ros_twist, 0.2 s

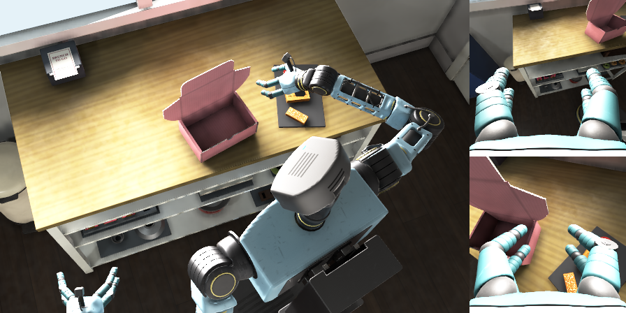R 536 -266 177, 68 29 -68, 27 -95 -13, 60, tips 19 -38 131, 19 38 131, -19 38 131, -19 -38 131. L 258 488 231, 78 -36 -52, -44 -90 -4, 112, tips 19 66 131, 19 -66 131, -19 -66 131, -19 66 131. Base. Camera -146 391 1600, 33 -27 -91, -54 -84 5

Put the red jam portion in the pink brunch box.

right_twist: {linear: {x: 0.076, y: -0.185, z: -0.109}, angular: {x: -0.16, y: 0.03, z: -0.66}}
right_gripper: {position: 0.061}
right_thumb: {thumb_x: 0.000, thumb_y: 0.000, thumb_z: 0.000}
right_index: {index_x: 0.000, index_y: 0.000, index_z: 0.000}
right_middle: {middle_x: 0.000, middle_y: 0.000, middle_z: 0.000}
right_ring: {ring_x: 0.000, ring_y: 0.000, ring_z: 0.000}
left_twist: {linear: {x: 0.000, y: 0.000, z: 0.000}, angular: {x: 0.00, y: 0.00, z: 0.00}}
left_gripper: {position: 0.112}
left_thumb: {thumb_x: 0.000, thumb_y: 0.000, thumb_z: 0.000}
left_index: {index_x: 0.000, index_y: 0.000, index_z: 0.000}
left_middle: {middle_x: 0.000, middle_y: 0.000, middle_z: 0.000}
left_ring: {ring_x: 0.000, ring_y: 0.000, ring_z: 0.000}
cmd_vel: {linear: {x: 0.000, y: 0.000}, angular: {z: 0.00}}
